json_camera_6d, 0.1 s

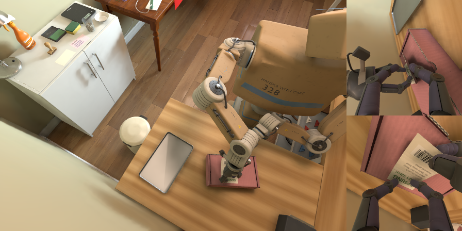R 260 287 832, 11 62 78, 89 -41 20, 25, tips 0 -21 146, 0 21 146. L 266 199 844, -69 71 15, 36 16 92, 21, tips 0 19 146, 0 -19 146. Base. Camera 1723, -1 -43 -90
{"right": {"position": [0.260, 0.287, 0.832], "rotation": [-0.441, -0.672, 0.595, 0.891, -0.409, 0.198], "gripper": 0.025, "thumb": [0.000, -0.021, 0.146], "index": [0.000, 0.021, 0.146]}, "left": {"position": [0.266, 0.199, 0.844], "rotation": [-0.626, -0.690, 0.363, 0.358, 0.159, 0.920], "gripper": 0.021, "thumb": [0.000, 0.019, 0.146], "index": [0.000, -0.019, 0.146]}, "base": [0.000, 0.000, 0.000]}

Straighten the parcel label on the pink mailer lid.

{"right": {"position": [0.261, 0.289, 0.839], "rotation": [-0.444, -0.672, 0.593, 0.888, -0.417, 0.192], "gripper": 0.028, "thumb": [0.000, -0.024, 0.147], "index": [0.000, 0.021, 0.147]}, "left": {"position": [0.267, 0.196, 0.844], "rotation": [-0.626, -0.690, 0.363, 0.359, 0.158, 0.920], "gripper": 0.021, "thumb": [0.000, 0.019, 0.146], "index": [0.000, -0.019, 0.146]}, "base": [0.000, 0.000, 0.000]}
